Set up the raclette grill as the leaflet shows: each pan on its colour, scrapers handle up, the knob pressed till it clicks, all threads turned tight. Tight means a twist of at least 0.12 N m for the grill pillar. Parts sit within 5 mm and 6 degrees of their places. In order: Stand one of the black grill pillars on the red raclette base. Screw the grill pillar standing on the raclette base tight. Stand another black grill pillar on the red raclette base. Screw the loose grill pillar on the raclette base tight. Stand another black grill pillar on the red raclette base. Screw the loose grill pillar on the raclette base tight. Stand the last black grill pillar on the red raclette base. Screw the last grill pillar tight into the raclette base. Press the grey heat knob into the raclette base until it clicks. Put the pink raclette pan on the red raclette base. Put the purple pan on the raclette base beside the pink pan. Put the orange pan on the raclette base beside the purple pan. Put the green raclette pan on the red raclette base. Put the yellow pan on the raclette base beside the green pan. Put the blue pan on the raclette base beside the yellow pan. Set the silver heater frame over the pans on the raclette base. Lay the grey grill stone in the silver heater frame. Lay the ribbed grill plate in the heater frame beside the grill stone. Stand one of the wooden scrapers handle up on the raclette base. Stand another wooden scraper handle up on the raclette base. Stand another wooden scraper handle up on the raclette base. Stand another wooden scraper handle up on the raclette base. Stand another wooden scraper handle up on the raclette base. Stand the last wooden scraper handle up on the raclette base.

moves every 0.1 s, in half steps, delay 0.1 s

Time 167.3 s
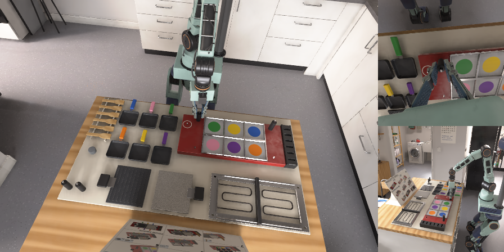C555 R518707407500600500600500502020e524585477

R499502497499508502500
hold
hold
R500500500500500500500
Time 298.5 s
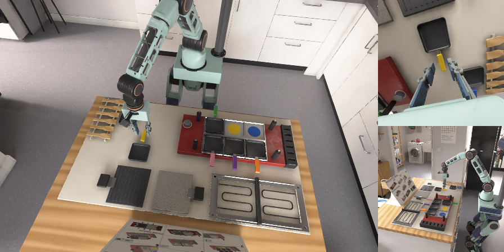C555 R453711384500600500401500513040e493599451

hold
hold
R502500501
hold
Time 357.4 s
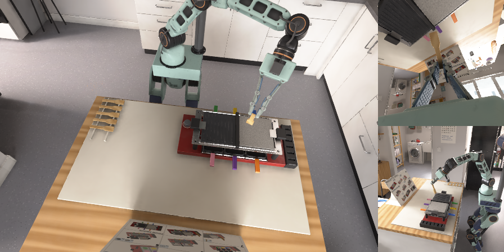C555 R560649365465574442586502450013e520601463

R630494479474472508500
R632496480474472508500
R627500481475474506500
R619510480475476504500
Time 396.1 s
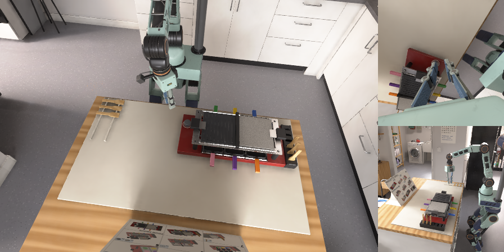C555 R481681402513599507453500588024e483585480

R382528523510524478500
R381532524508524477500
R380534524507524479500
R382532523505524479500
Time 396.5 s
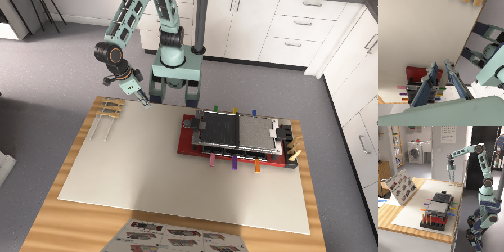C555 R455687408532594511470500595024e473589471

R382536523505524479500
R382540523503522480500
R384542523501522479500
R387544522502524477500
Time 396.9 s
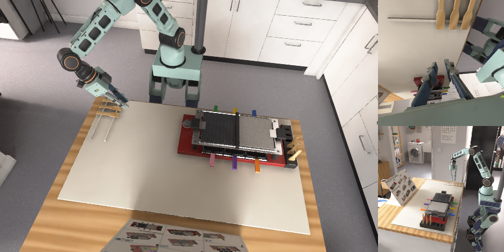C555 R429695413549587507487499599024e456599461

R387546522501524479500
R389546521499522478500
R402542519498520482500
R421538515498516487500
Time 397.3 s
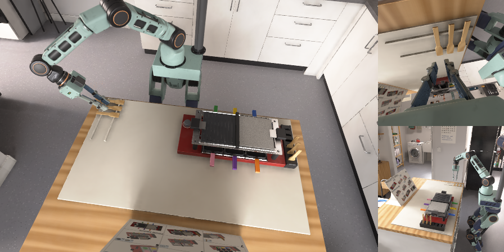C555 R404705418564577498504499600024e432618456

R448528509499512491500
R471518505498506495500
R487508500499502497500
R496502499500502500500
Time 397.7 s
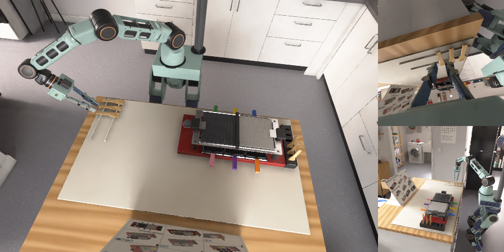C555 R391711420570571491513500599024e419632459

hold
hold
hold
hold
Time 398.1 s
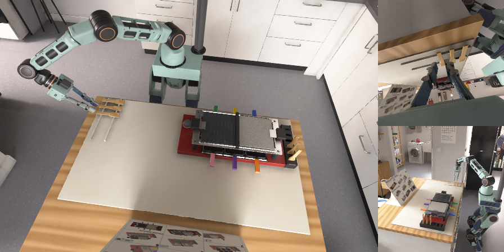C555 R390711420570571490514500599024e418633459

R502510501
R502522501
R502534501
R502538501
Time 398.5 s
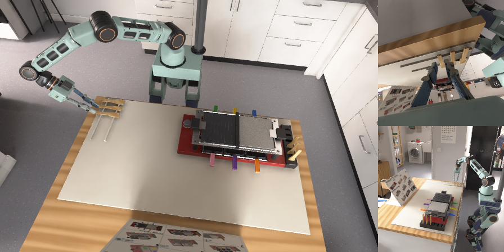C555 R391714420570571490514500599024e418633459

R500530500
R500518500
hold
R500502500
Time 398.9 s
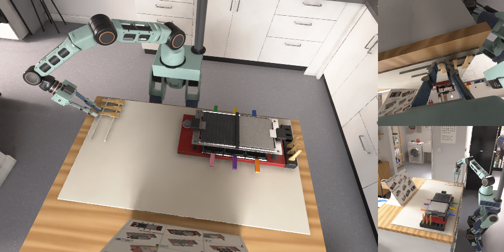C555 R391720421570571491514500599024e417636458

R500500500502500501482
hold
hold
hold
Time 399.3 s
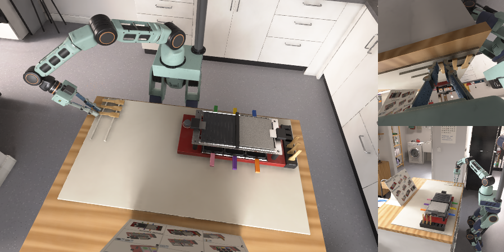C555 R391720421570571491514499599017e417636458

hold
hold
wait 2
R503492499
R507482498500498500500
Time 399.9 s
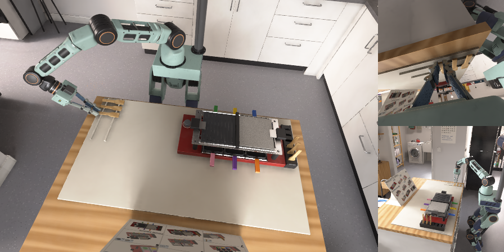C555 R391720421570571491514499599013e417636458

R523468495501494504500
R544458494501490509500
R572448489502486513500
R592440485502482518500
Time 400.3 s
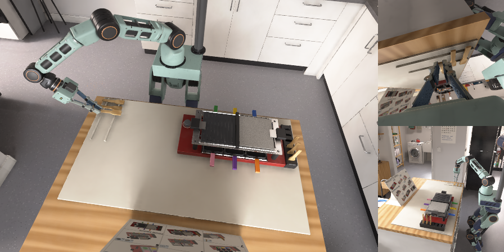C555 R396714420567574494510500600013e423628457

R605438484501478522500
R612438484501476522500
R614440482501476522500
R612442482499478521500
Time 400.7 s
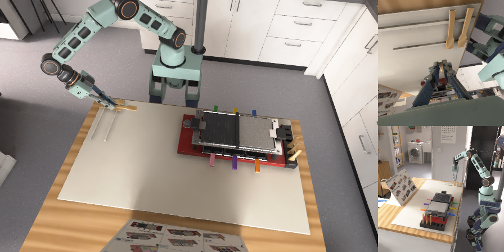C555 R418701416555583503495500600013e446606458

R614444482497478520500
R617444481497476520500
R617448481497476520500
R617452479495476521500
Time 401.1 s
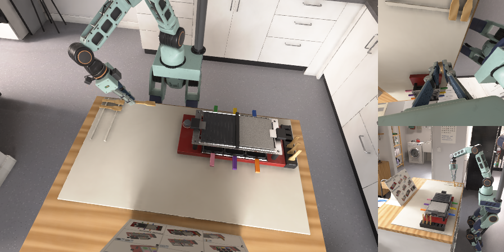C555 R443688412539592510477499597013e467591469

R617452481493476521500
R618452482493476521500
R619456480491478520500
R619460480490478518500
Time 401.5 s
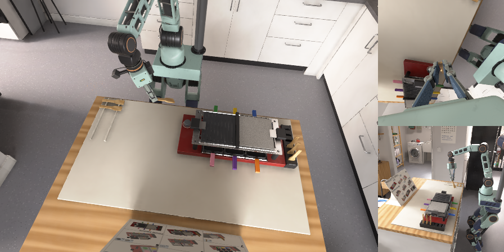C555 R470678408520597511460498592013e480585481

R621462481490476518500
R622464479487476519500
R624466477487476519500
R624466479485474518500
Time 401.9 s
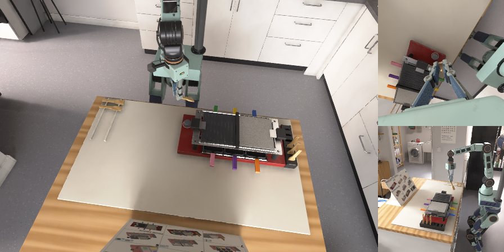C555 R496669403504600504445498583013e487584486

R622470479483474518500
R625472480484476516500
R625476480484476516500
R624478477482474515500
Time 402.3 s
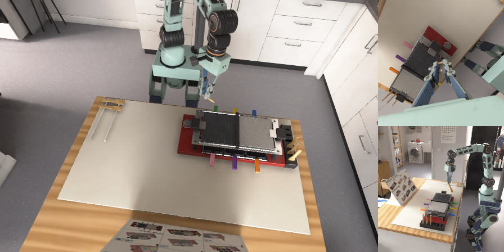C555 R524662398489599492430498571013e494585483

R628482479480474514500
R626484478478476514500
R627486476479474512500
R627486476477474511500
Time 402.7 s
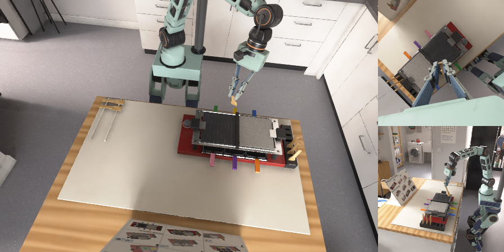C555 R552658394480595476418497557013e506590475

R629490477475474510500
R629494477475474510500
R629496477476474509500
R629500475477474507500
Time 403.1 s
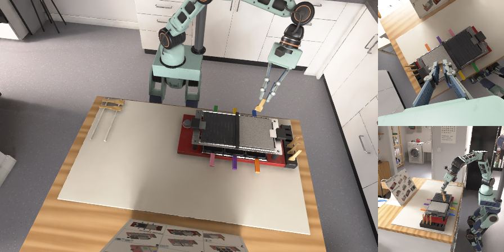C555 R580655389478587457409498541013e523599469

R629502475475472506500
R623508475475474506500
R607522480478478503500
R584540483480482502500
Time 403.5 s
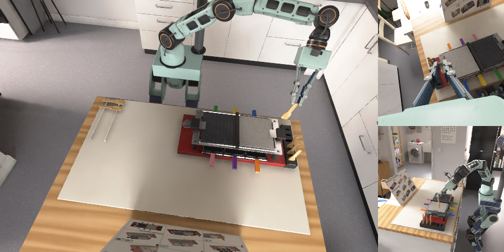C555 R608655384483577439403498524013e543615468

R553564487487488502500
R529584491494492500500
R508590494
R499580497
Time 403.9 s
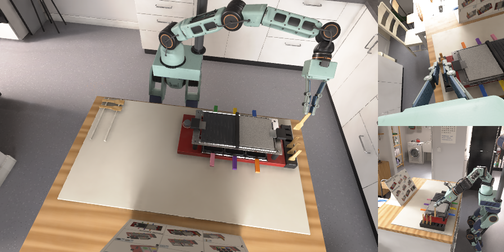C555 R622669382488571430401498515013e550623469

R496558499
R498536499
R498516499
R498506499
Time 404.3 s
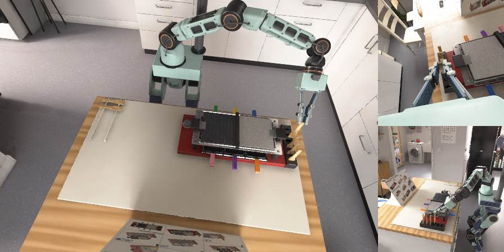C555 R622682381489570430401499514013e550623468

hold
hold
hold
R501506498
R499514497497502501500
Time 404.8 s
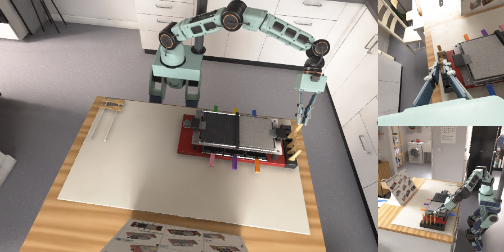C555 R621682381489571430401499514013e550623468

R498524495
R499530496
R499534497
R500534500e503510492
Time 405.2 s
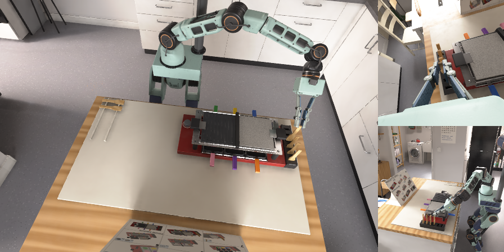C555 R621686381488570429401498515013e551625468

R500530500e503510492
R499524497e504508495
R500514500e503502499
R500506500e501502498
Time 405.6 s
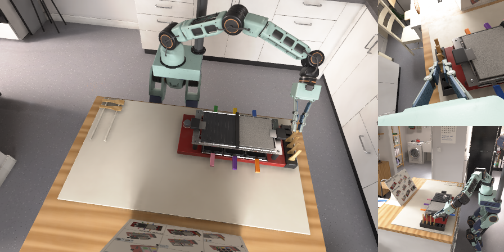C555 R621694380488570429401498515013e552626467

R500504500e501502498
Re501500498
hold
hold
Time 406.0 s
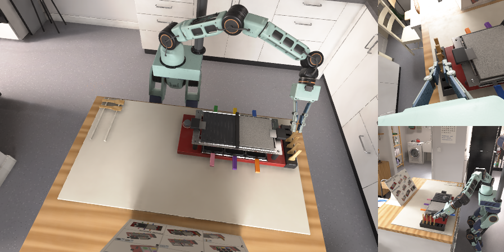C555 R621694380488570429401499515013e552626467

R500504500499500502511
hold
R500502500500500500500
hold
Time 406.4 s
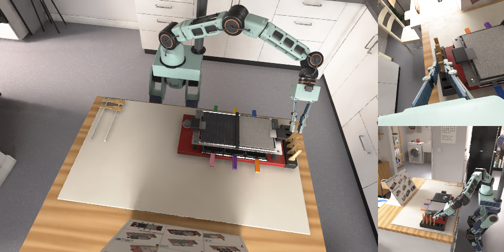C555 R621695380488569429401498515024e552627467

R500498500
R500490500
R498480499
R495464502
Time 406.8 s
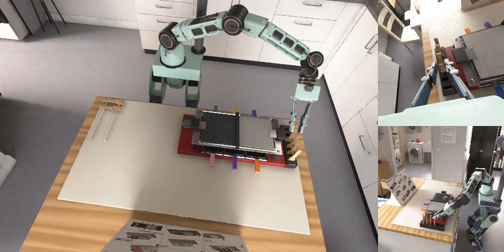C555 R621694380488570429401498515024e552626467

R488456504503502499500
R465456509507508498500
R438464513513514498500
R413476519518518498500
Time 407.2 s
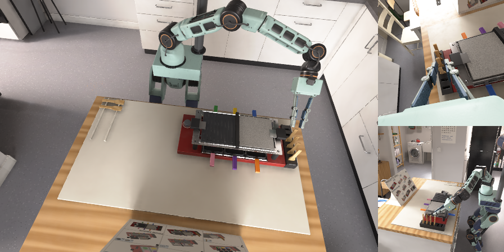C555 R617686381487571431402498517024e548621467

R390490523520520496500
R378498528523524493500
R376500529523526493500
R378502528524526491500
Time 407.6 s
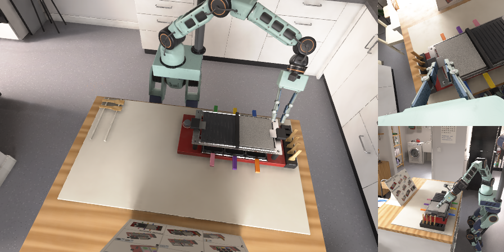C555 R595682386481581444405499531024e534607468

R378504528524524491500
R374504528524524491500
R378506528525526490500
R376508527524526487500
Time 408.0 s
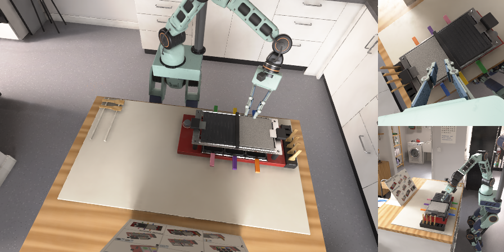C555 R568683392479590462412499547024e517595471

R376508527522526486500
R376508527522526486500
R378510528522524486500
R379510526520524486500
